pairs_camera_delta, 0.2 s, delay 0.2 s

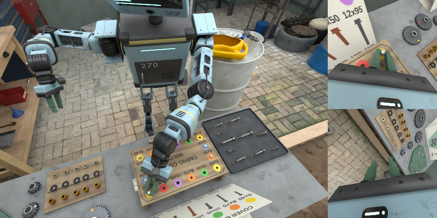R -501 -5 764, 7 90 42, -8 43 -90, 33. L -56 326 646, -29 94 16, -90 -32 29, 15. Base. Camera 838, -2 -64 -77

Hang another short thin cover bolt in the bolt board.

L: position x=+0 y=+1 z=+2 grip=+12 | base forward=+0 left=+0 turn_left=+0.0
